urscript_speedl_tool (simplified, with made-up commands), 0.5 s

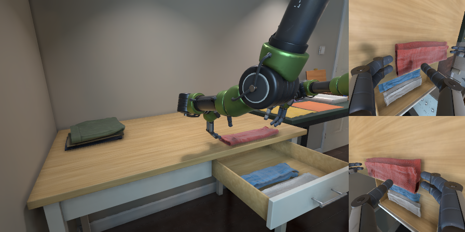R 472 299 942, -55 82 -13, 73 56 39, 59, tips 0 -38 145, 12 37 147, -12 37 147. L 207 299 831, 49 82 30, 79 -56 24, 59, tips 0 39 146, 12 -37 147, -12 -37 147. Base. Camera 1184, -1 26 97, 100 5 0

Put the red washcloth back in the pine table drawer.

right: speedl(in_tool([-0.007, -0.047, 0.032, -0.57, -0.11, 0.05]), a=5)
right: rq_move(135)
right: set_thumb([0.000, 0.000, 0.000])
right: set_index([0.000, 0.000, 0.000])
right: set_middle([0.000, 0.000, 0.000])
left: speedl(in_tool([-0.006, 0.045, 0.034, 0.56, -0.10, -0.05]), a=5)
left: rq_move(135)
left: set_thumb([0.000, 0.000, 0.000])
left: set_index([0.000, 0.000, 0.000])
left: set_middle([0.000, 0.000, 0.000])
set_base([0.000, 0.000, 0.000])
